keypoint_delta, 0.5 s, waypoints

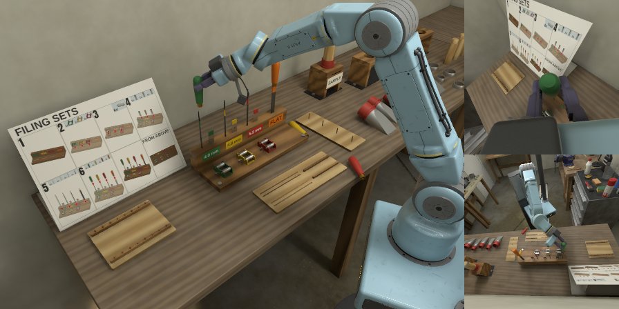R -96 514 923, -86 51 -3, -4 -1 100, 25. Camera 819, -1 63 77, 100 1 0

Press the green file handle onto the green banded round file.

R498508499497497526499498475
